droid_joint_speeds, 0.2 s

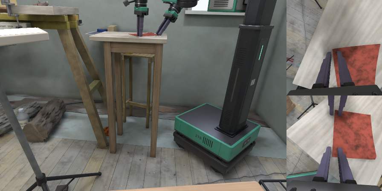R joints 87 -21 -100 71 -104 47 19, 292 323 815, 16 57 -81, 98 -19 5, 17. L joints -43 63 53 101 -107 98 68, 313 451 813, 5 -1 -100, 98 -19 5, 16. Torso joints 657. Camera -558 1123 923, 71 -58 -40, -62 -78 2

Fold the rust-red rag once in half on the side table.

[0.02, -0.02, 0.00, 0.00, -0.01, 0.02, 0.02, 0.82, 0.00, 0.00, 0.00, 0.00, 0.00, 0.00, 0.01, 0.84, 0.000]
